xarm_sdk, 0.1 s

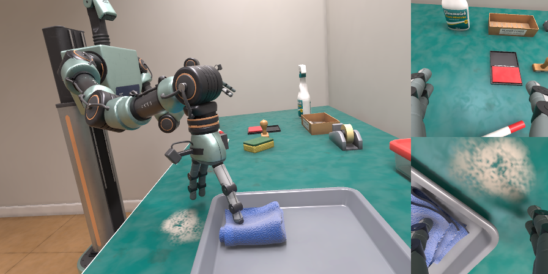R 552 -604 33, 1 -2 -100, -65 76 -2, 126, tips 0 -75 145, 12 74 147, -12 74 147. L 541 238 182, 74 0 -67, 0 -100 0, 126, tips 0 75 145, 12 -74 147, -12 -74 147. Camera 647 -1089 282, -19 96 -22, 98 16 -13
right.set_servo_cartesian([552.3, -604.1, 33.0, -179.0, -0.1, -139.3])
right.set_gripper_position(850)
right.move_thumb(0.0, -74.9, 144.9)
right.move_index(11.5, 74.2, 146.7)
right.move_middle(-11.5, 73.8, 146.7)
left.set_servo_cartesian([541.5, 237.6, 182.0, -179.7, -47.8, -0.1])
left.set_gripper_position(850)
left.move_thumb(0.0, 75.1, 145.4)
left.move_index(11.5, -74.1, 146.5)
left.move_middle(-11.5, -74.1, 146.5)

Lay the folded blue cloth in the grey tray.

right.set_servo_cartesian([554.2, -603.8, 50.9, -178.8, -0.2, -140.8])
right.move_thumb(0.0, -75.9, 144.9)
right.move_index(11.5, 74.2, 146.8)
right.move_middle(-11.5, 73.7, 146.8)
left.set_servo_cartesian([541.4, 237.5, 182.1, -179.7, -47.8, -0.1])
